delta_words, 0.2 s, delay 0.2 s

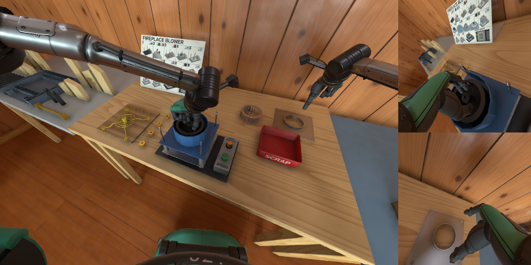R 470 344 476, 1 100 -1, 69 0 73, 96, tips 15 -12 123, 23 102 125, 6 107 125, -10 40 66, -21 39 60. L -35 339 341, 0 100 1, 61 1 -79, 33, tips 14 -22 124, 23 -71 126, 6 -71 125, -10 -42 61, -21 -40 55. Base. Head 4 41. Camera 481, -1 75 66, 100 1 0

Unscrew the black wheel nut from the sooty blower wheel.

R right 0 close 1i501503499m500500500r500500500l500500500 L left 1 up 1 cw 55 open 1t500500500i500500500m500500500r500501505l500500503 B500500500
